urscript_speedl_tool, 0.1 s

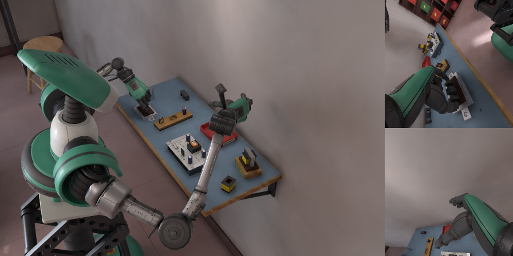R 106 868 1173, -33 39 86, 94 3 35, 96, tips 15 -12 123, 21 106 124, 4 106 125, -13 107 122, -28 104 102. L -232 1169 1539, 28 94 18, -54 0 84, 40, tips 15 -9 125, 15 -85 125, 6 -44 67, -10 -41 59, -22 -40 53. Base. Camera 1205, -1 64 77, 100 1 0

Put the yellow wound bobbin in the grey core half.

speedl(in_tool([0.000, 0.000, 0.000, 0.00, 0.00, 0.00]), a=5) # right
rq_move(0) # right
set_thumb([0.000, 0.000, 0.000]) # right
set_index([0.000, 0.000, 0.000]) # right
set_middle([0.000, 0.000, 0.000]) # right
set_ring([0.000, 0.000, 0.000]) # right
set_little([0.000, 0.000, 0.000]) # right
speedl(in_tool([-0.014, 0.000, -0.038, 0.00, 0.00, 0.00]), a=5) # left
rq_move(145) # left
set_thumb([0.000, 0.000, 0.000]) # left
set_index([0.000, 0.000, 0.000]) # left
set_middle([0.000, -0.010, 0.009]) # left
set_ring([0.000, 0.000, 0.000]) # left
set_little([0.000, 0.000, 0.000]) # left
set_base([0.000, 0.000, 0.00])
